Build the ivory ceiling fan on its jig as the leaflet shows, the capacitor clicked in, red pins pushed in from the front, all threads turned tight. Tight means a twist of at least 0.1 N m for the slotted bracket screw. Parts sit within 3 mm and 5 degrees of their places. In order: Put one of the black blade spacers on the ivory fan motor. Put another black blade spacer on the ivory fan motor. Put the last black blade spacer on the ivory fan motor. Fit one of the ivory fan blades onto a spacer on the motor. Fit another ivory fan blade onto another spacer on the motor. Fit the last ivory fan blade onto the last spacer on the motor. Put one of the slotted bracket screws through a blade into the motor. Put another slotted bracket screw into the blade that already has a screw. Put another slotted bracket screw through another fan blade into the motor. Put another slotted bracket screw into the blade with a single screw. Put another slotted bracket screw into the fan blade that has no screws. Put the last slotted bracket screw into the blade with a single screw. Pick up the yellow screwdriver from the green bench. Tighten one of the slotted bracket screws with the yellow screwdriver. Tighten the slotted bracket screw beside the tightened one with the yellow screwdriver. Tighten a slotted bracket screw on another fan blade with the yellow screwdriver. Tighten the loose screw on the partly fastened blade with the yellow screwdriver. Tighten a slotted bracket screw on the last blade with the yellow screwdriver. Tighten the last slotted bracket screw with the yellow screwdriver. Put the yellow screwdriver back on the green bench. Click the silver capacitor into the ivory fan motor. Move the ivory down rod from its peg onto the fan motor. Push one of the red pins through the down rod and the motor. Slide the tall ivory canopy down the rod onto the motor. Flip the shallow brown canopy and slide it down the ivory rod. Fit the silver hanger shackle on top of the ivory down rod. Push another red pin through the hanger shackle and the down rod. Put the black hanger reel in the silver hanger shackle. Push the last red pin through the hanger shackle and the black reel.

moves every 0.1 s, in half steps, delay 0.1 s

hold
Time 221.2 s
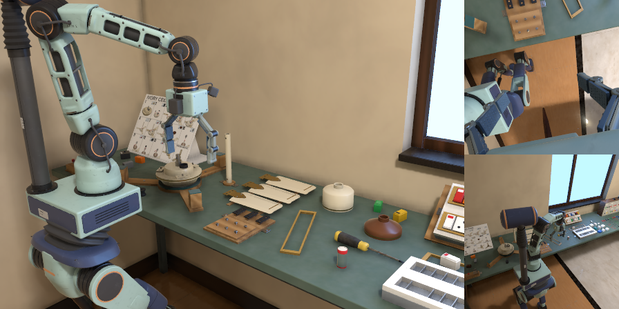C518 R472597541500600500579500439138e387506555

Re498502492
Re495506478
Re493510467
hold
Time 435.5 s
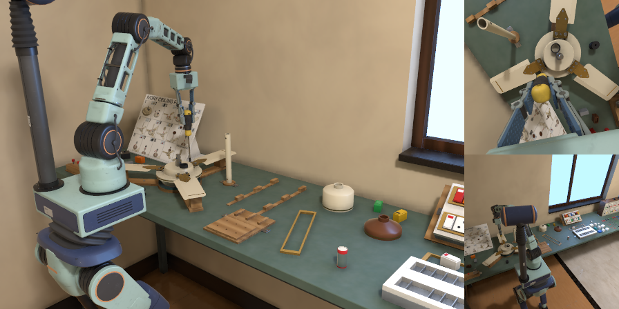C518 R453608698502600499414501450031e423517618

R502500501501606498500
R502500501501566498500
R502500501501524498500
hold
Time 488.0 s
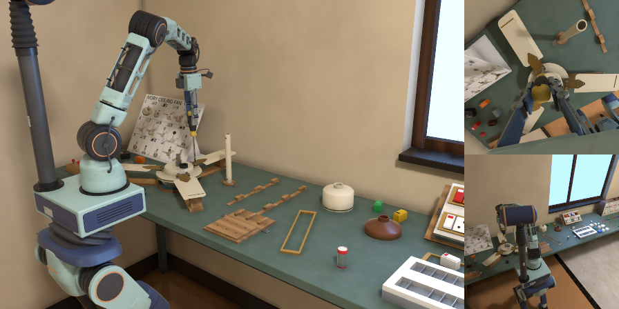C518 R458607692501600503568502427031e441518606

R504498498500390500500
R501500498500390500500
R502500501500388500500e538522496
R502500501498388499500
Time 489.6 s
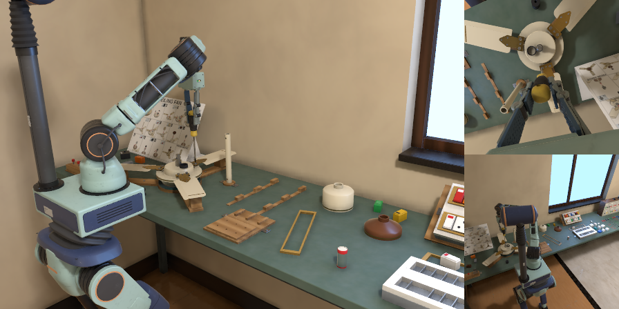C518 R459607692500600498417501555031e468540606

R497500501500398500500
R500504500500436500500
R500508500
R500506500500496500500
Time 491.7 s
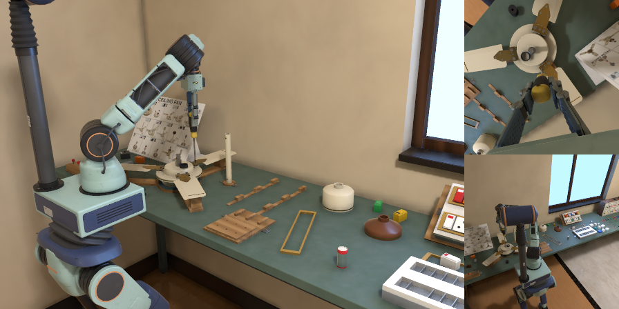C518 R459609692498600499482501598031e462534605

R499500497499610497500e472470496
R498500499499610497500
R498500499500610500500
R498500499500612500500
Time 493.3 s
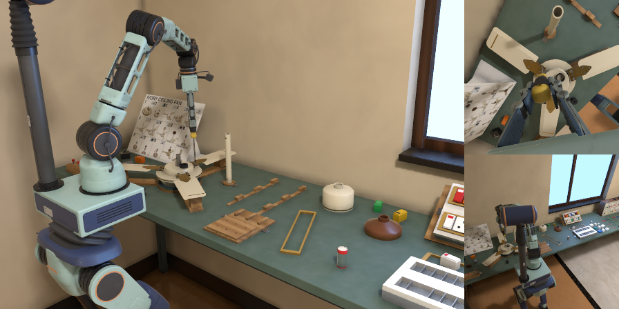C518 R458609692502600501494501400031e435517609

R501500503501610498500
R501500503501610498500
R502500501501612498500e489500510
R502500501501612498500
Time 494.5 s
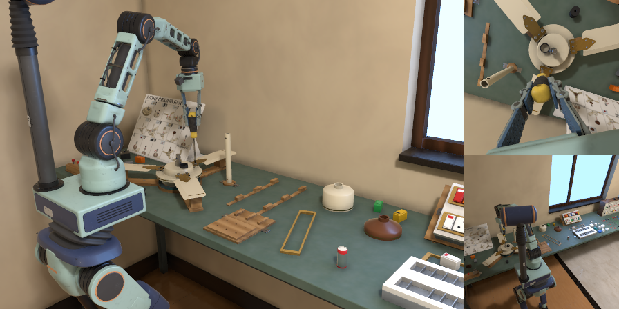C518 R459609693501600498401501515031e428516614

R499492502500456500500
R497498498500416500500
R497500498500398500500
R498498499500396500500e519500486
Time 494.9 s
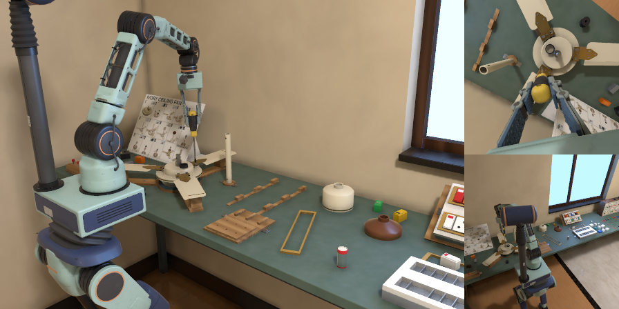C518 R459607693502600499404502473031e429516612

R498498499500396500500
R499500497499398502500
R498500499499396502500
R498500499500396500500
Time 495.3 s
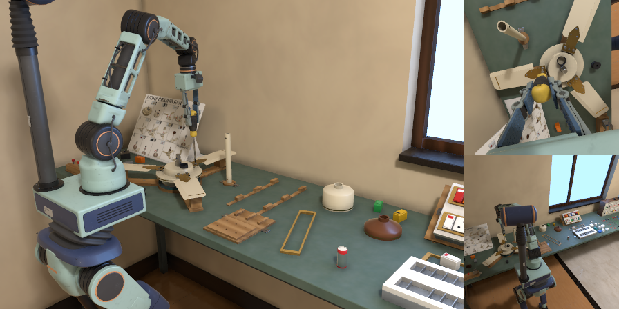C518 R458607692502600501452502412031e433516610

R499500497500396500500e521504485
R499500497500396500500
R502500497500396500500
R501498498500396500500
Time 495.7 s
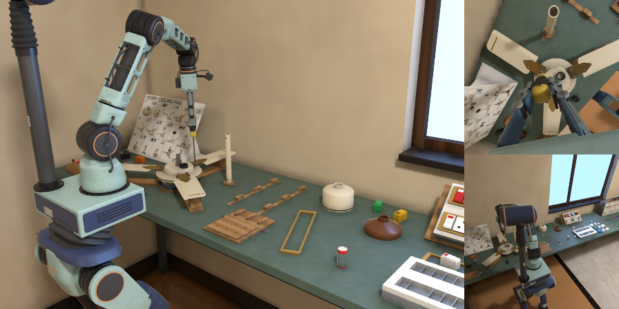C518 R458607692502600502520502402031e437517607

R501500498498396499500e532512492
R503500499498394499500
R503500499499396502500
R500500500499404502500
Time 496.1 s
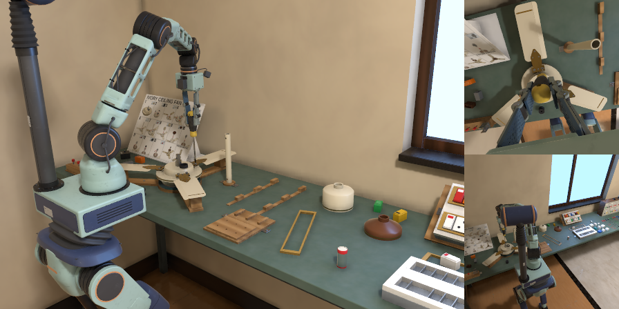C518 R459607692500600503584501446031e443519605

R500504500500440500500
R500508500500480500500
hold
R500504500500500500500
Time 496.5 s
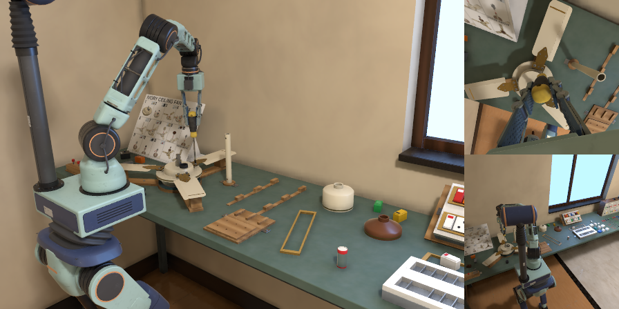C518 R459608691499600502599502489031e446521605

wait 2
R499498502
R499494502
R499498502
R500506500
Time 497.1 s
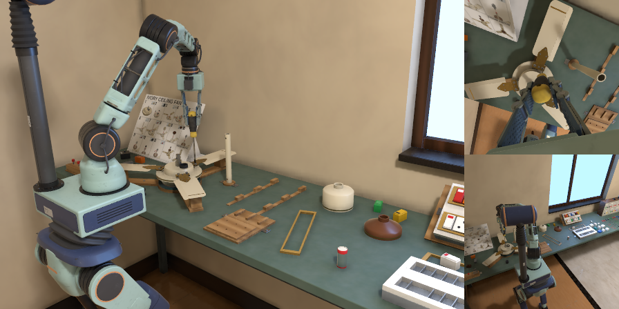C518 R459608692499600502599502489031e446521605

hold
hold
hold
R500500500500540500500
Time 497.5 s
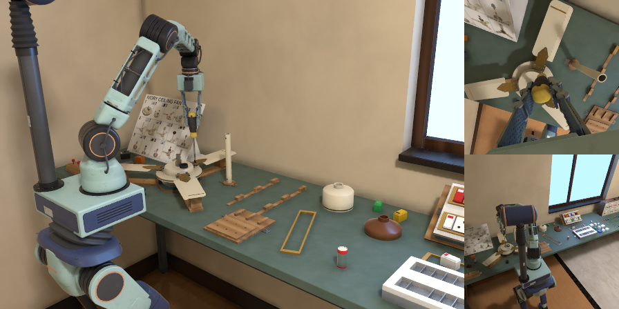C518 R459609692499600502599502489031e446521605

R500500500500580500500e479488503
R497500501501594498500
R499500502501592498500
R499500502500580500500
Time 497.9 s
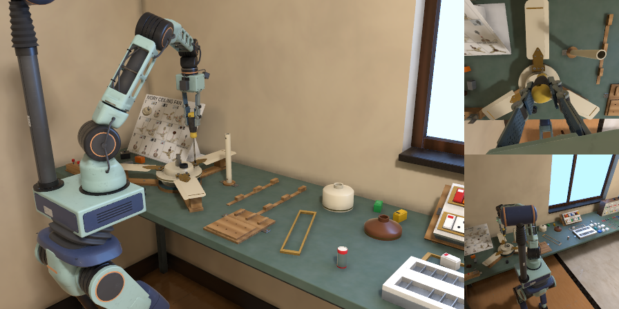C518 R459609692500600503578502437031e441518606

R501500503500566500500
R499500502501558498500
R500500500501554498500e491498503
R500500500501542498500
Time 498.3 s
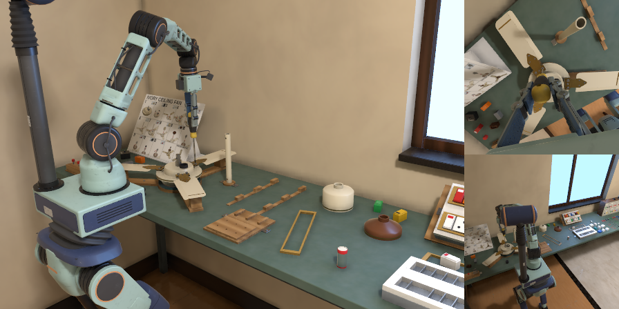C518 R458609692502600502539502408031e438517607

R500500500500492500500
hold
hold
hold
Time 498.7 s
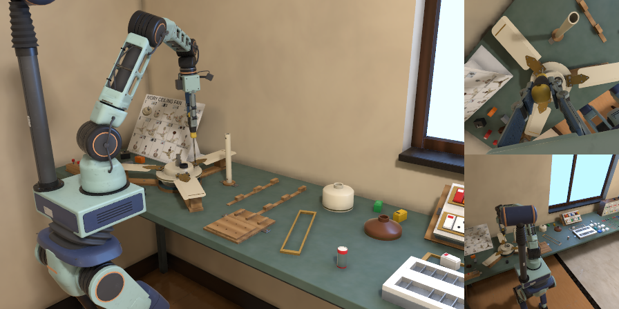C518 R458609692502600502537502407031e438517607

hold
R500500500500520500500
R500500500500538500500
R500500500500522500500
R500498500500498500500
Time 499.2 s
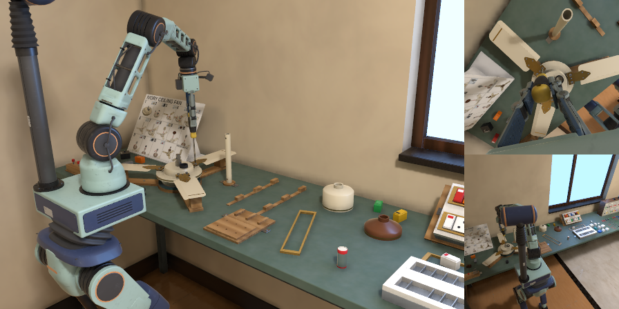C518 R458609692502600502524502403031e437517608

R500492500
R500486500
R500484500
R500486500
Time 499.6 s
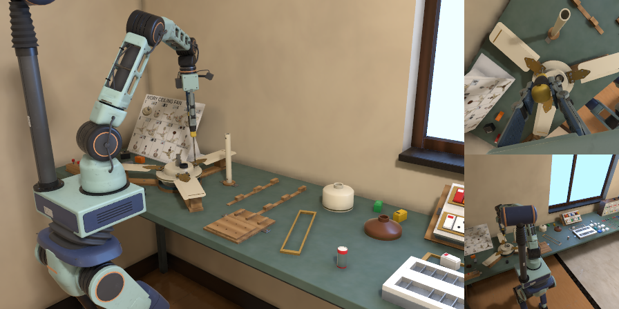C518 R458607692502600502525502403031e436517607

hold
hold
hold
hold
Re517504497
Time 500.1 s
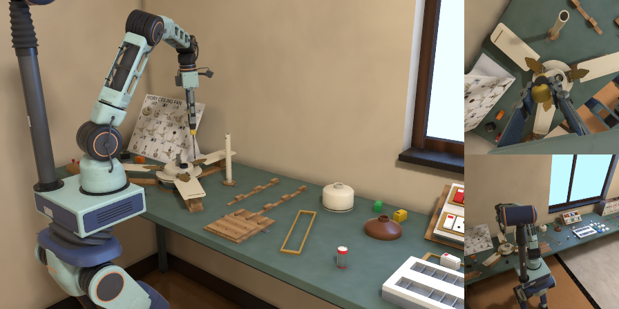C518 R458605692502600502525502403031e436516607

Re527508491
Re530512491
hold
R500498500
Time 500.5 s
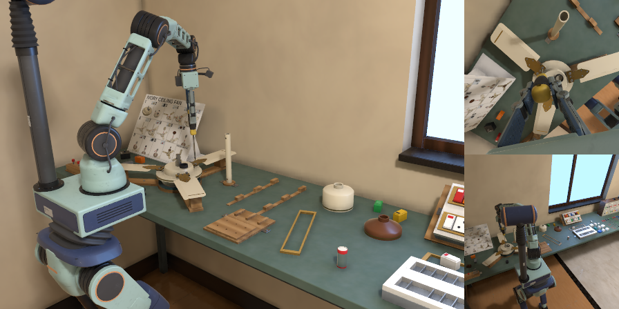C518 R458606692502600502525502403031e441518606

hold
hold
R500498500
R500494500500494500500
R500486493500470500500
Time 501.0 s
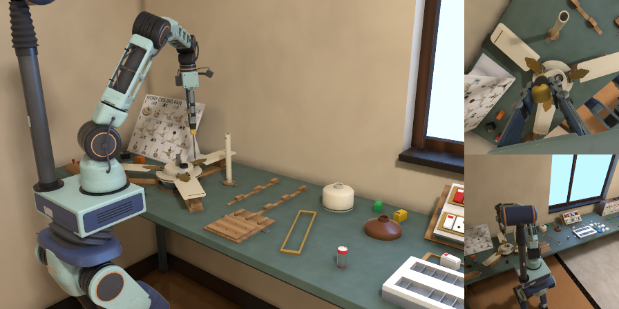C518 R458605692502600502525502403031e441518606

R498482484500446500500e510496478
R496486473500436500500e511494469
R494496465499436502500
R491500456499436502500
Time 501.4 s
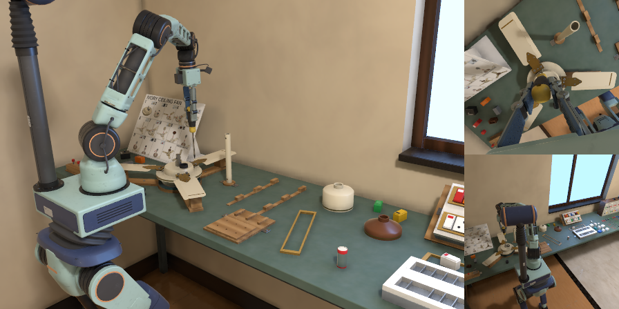C518 R458602688501600503561502421031e443517599

R490500450499434502500
R490498446500434500500e494486451
R491498444500434500500e492486450
R491500444497434501500e495488453
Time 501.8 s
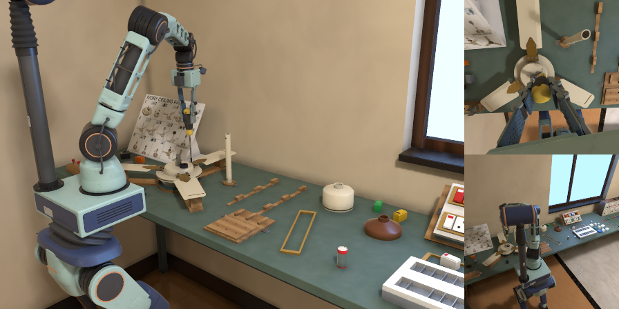C518 R456602677500600504592502460031e440513588

R489500447497434501500e497492457
R492504454499434502500e505498460
R494510462499434502500e515506467
R496518476499434502500e531516477
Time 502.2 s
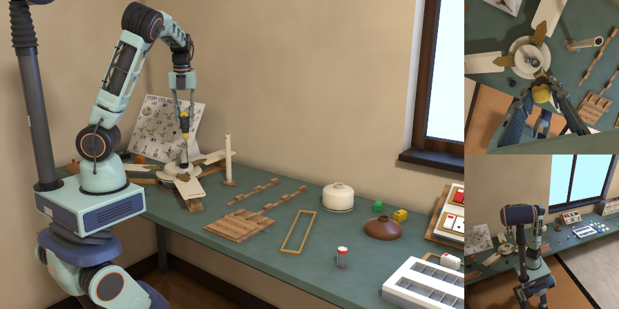C518 R454603666498600503600502509031e441512579

R499524490498438499500e540522490
R501520498500462500500e530516498
R499512502500488500500
R500506500
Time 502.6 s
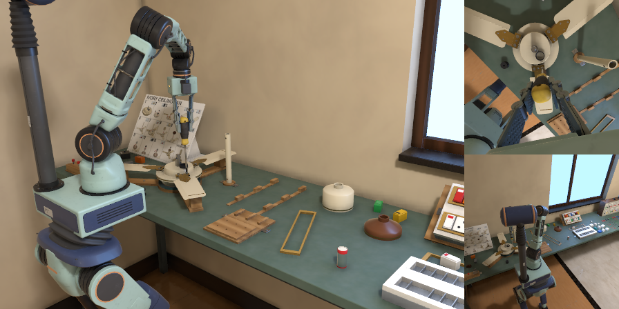C518 R454607664497600502590502544031e447515578

hold
hold
R500498500
R500494500
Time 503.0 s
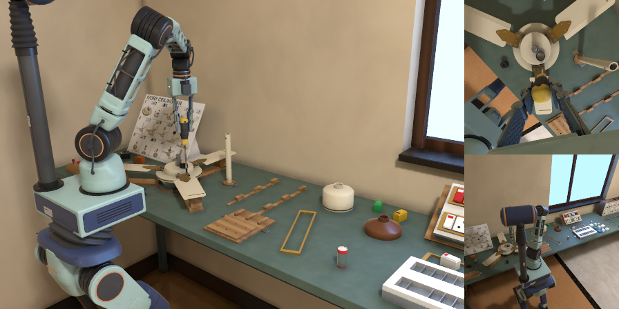C518 R454607664497600502590502544031e447515578

R500492500
R500496500
R500504500
R500510500
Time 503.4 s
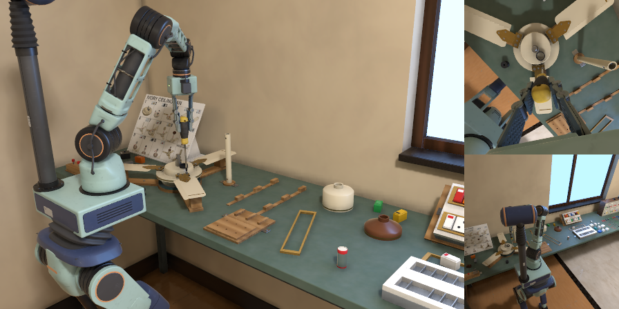C518 R453606664497600502590502544031e446515578

R500508500
hold
hold
R500498500
R500494500
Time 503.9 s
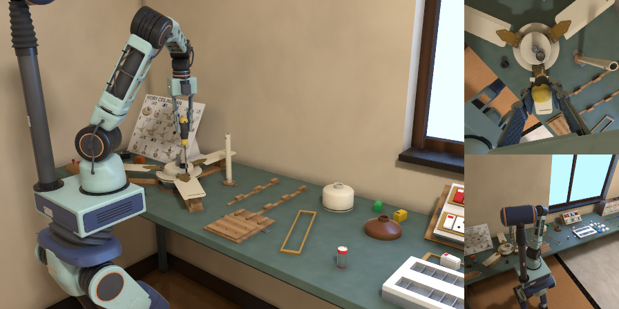C518 R453607664497600502590502544031e446515578

hold
hold
R500504500
R500508500
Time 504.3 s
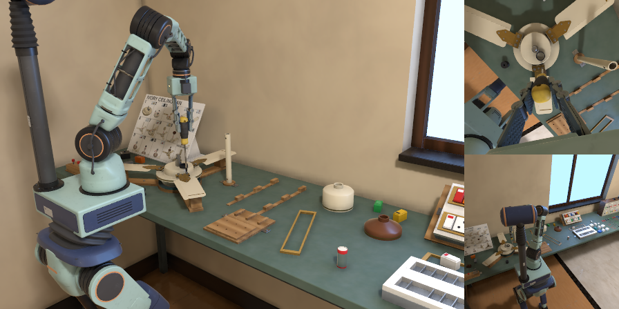C518 R453606664497600502590502544031e446515578

R500508500
hold
hold
R500498500
R500494500
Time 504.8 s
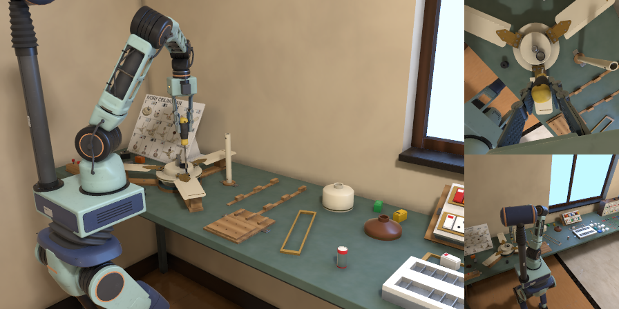C518 R453607664497600502590502544031e446515578

R500492500
R500496500
R502506501
R500512500
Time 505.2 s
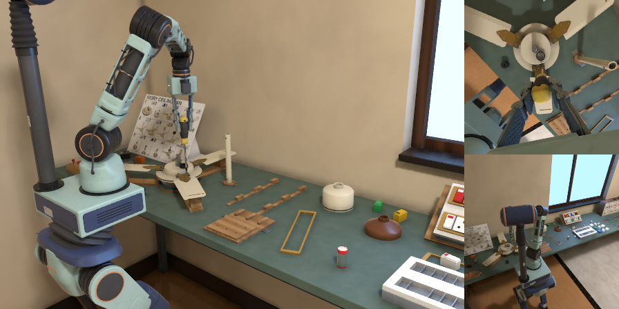C518 R453607664497600502590502544031e446515578

R500508500
hold
hold
R500502500500546500500
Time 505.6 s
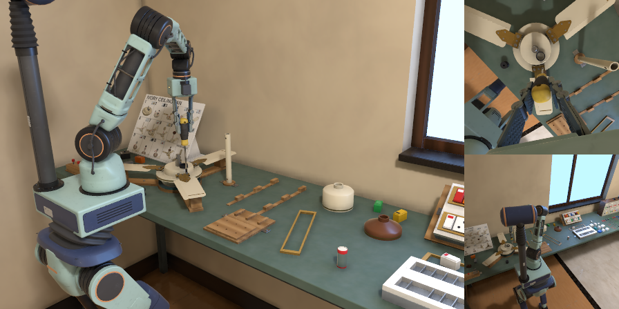C518 R453608664497600502590502544031e446515578

R500502500500594500500e447472511
R497502501498612499500
R497502501498612499500
R497502501499612497500e443480518
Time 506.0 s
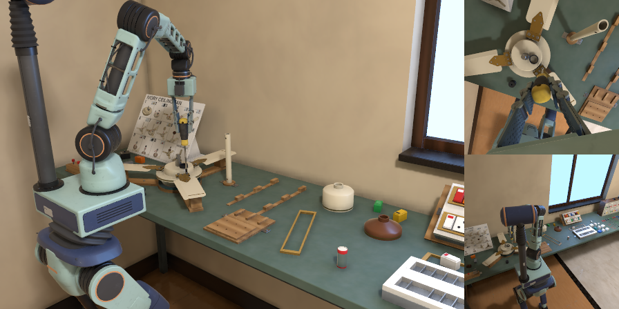C518 R453608664498600503595502469031e434509581

R497502501499614497500
R499502502500612500500
R501502503500612500500
R501502503498612499500
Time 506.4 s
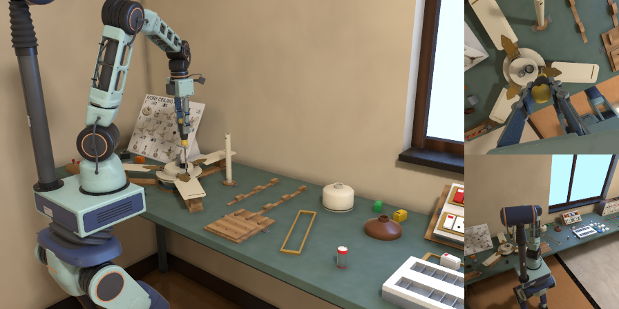C518 R453608664501600503538502408031e425507585

R501502503498612499500e488498511
R502502501501612498500
R502502501501612498500
R502502501499614497500
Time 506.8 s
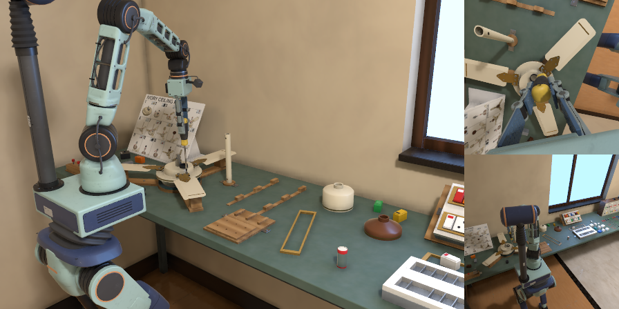C518 R453608665502600501466502406031e423506587

R502502501499614497500
R503502499501612498500e503502507
R504502501500610500500
R504502501500596500500
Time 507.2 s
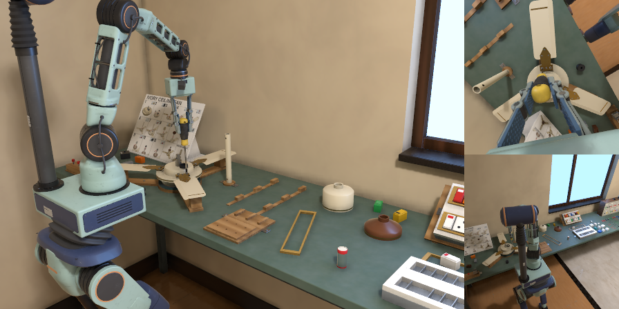C518 R453608665501600499403501474031e422506589

R502502501498578499500
R500502500499568497500
R501500498499546497500
R503500499501520498500e491500503
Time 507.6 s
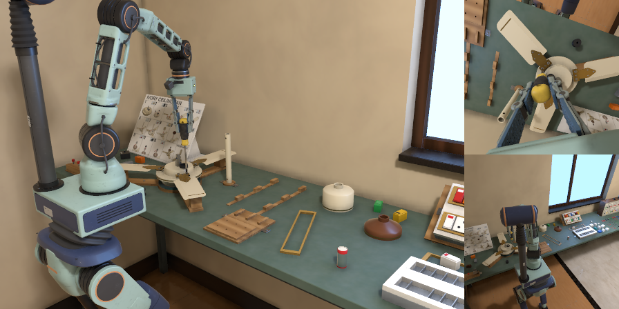C518 R453608665500600498402501521031e422507590

hold
hold
hold
hold
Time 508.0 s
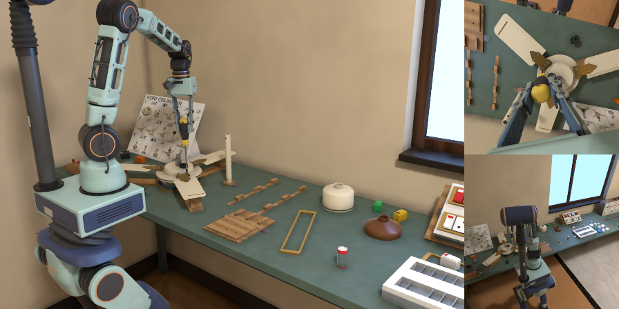C518 R454608665500600498403501525031e421507591

R499496502
R499492502500492500500
R497492501500452500500
R497496501500412500500
